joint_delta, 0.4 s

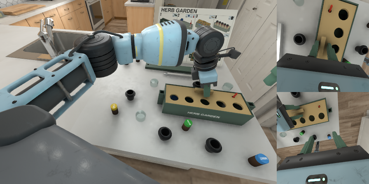R joints 139 36 -94 88 110 -101 37, 521 -198 1149, 1 2 -100, 27 -96 -1, 62. L joints 115 7 -87 68 95 -72 -15, 583 -67 999, 10 -36 -93, -97 -25 -1, 28. Torso joints 432. Base. Head 26 47. Camera 171 34 1342, 61 30 -73, 43 -90 0

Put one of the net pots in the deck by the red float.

R472452483464464564500500 L540524505507522474525501 B500500500 E499499
